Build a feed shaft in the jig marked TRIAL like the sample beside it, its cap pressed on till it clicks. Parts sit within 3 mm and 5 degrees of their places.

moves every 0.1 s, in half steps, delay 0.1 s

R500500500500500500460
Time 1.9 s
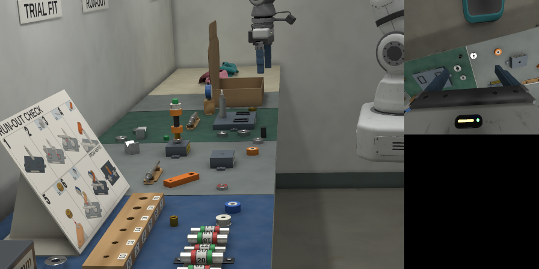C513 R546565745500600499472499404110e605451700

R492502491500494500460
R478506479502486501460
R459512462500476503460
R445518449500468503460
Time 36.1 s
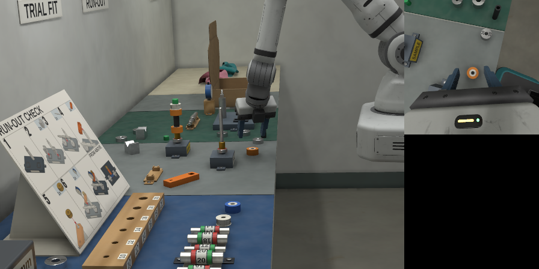C513 R533609715490587549598500520058e568469684

R498556499
R503544500
R501530498
R500514500
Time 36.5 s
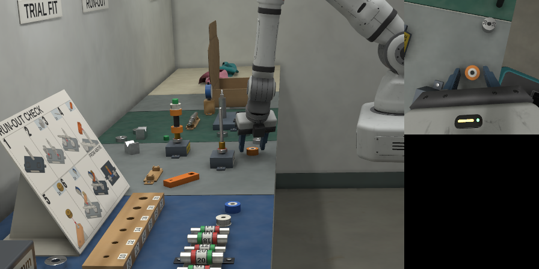C513 R533619714490587549598500520054e559477684

hold
hold
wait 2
R500500500500498500460
R500500500500498500460
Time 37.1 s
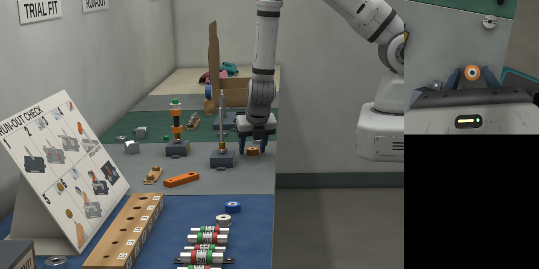C513 R533620714490587549598500520054e558479684

R501500498500500500460
R500498500500500500460
R500498500500500500465
hold
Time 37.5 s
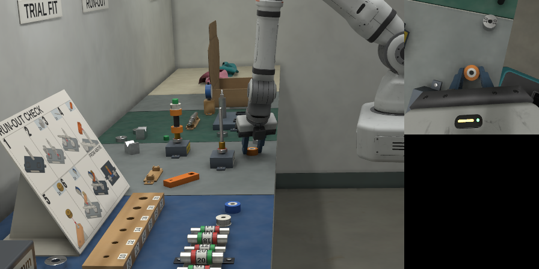C513 R533620714490587549598500520035e558478684

R500488500
R500464500
R500434497500504500500
R498406496500508500500
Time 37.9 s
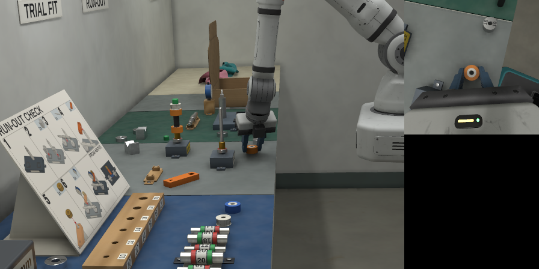C513 R533617714490587549598500520035e560476684

R490394487500512500500
R479392477500514500500
R466400462501516498500
R453408450501516498500
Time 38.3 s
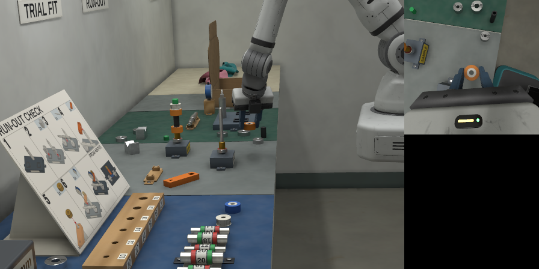C513 R531598712493587549599501513035e575463681

R444422438500514500500
R439434435500514500500
R440446436500512500500
R446458442498510499500
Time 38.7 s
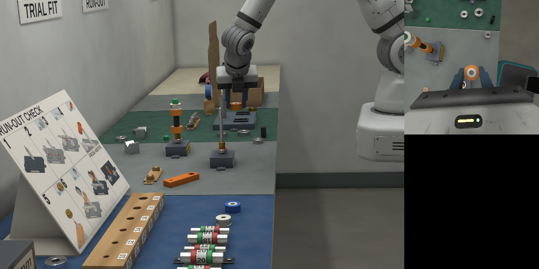C513 R520582701498586550600500503035e580460675

R458476456
R473494473
R485504486
hold
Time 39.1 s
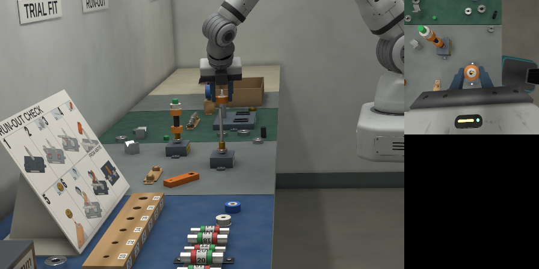C513 R511576692501587550600499499035e578462671

hold
hold
hold
hold
R500508500
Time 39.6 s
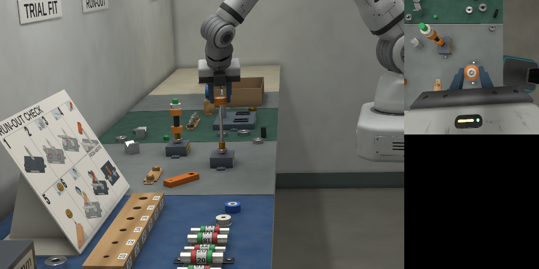C513 R510577691501587550600500499035e577462671

R500520500
R500534500
R500544500
R500566500
